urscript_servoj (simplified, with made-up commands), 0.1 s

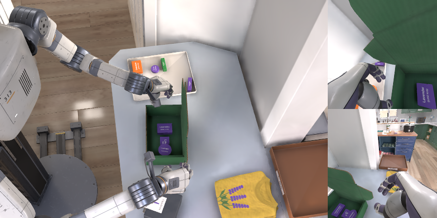R joints 52 26 -47 83 69 -57 32, 636 -17 1140, -19 59 -79, 95 31 0, 26, tips 15 26 124, 23 67 125, 6 67 125, -10 40 67, -22 39 60. L joints 7 21 -14 110 -13 -97 67, 489 315 977, 0 -1 -100, -58 -82 0, 51, tips 15 -13 124, 24 -80 125, 6 -80 125, -10 -40 66, -21 -39 60. Torso joints 895. Base. Camera 717 -521 2443, -12 47 -87, 96 28 2
right: servoj([0.9053, 0.4453, -0.8284, 1.4457, 1.2025, -0.9950, 0.5513])
right: rq_move(187)
right: set_thumb([0.015, 0.026, 0.124])
right: set_index([0.023, 0.067, 0.125])
right: set_middle([0.006, 0.067, 0.125])
right: set_ring([-0.010, 0.040, 0.067])
right: set_little([-0.022, 0.039, 0.060])
left: servoj([0.1138, 0.3603, -0.2401, 1.9217, -0.2208, -1.6981, 1.1610])
left: rq_move(118)
left: set_thumb([0.015, -0.013, 0.124])
left: set_index([0.024, -0.080, 0.125])
left: set_middle([0.006, -0.080, 0.125])
left: set_ring([-0.010, -0.040, 0.066])
left: set_little([-0.021, -0.039, 0.060])
set_torso([0.895])
set_base([0.000, 0.000, 0.0000])

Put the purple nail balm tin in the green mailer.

right: servoj([0.9057, 0.4450, -0.8287, 1.4449, 1.2023, -0.9953, 0.5511])
right: rq_move(188)
right: set_index([0.023, 0.067, 0.126])
right: set_ring([-0.010, 0.040, 0.066])
right: set_little([-0.021, 0.039, 0.060])
left: servoj([0.0693, 0.3730, -0.1377, 1.9120, -0.2433, -1.7353, 1.2297])
left: rq_move(119)
left: set_ring([-0.010, -0.041, 0.066])
left: set_little([-0.021, -0.039, 0.059])
set_base([0.000, 0.000, 0.0002])
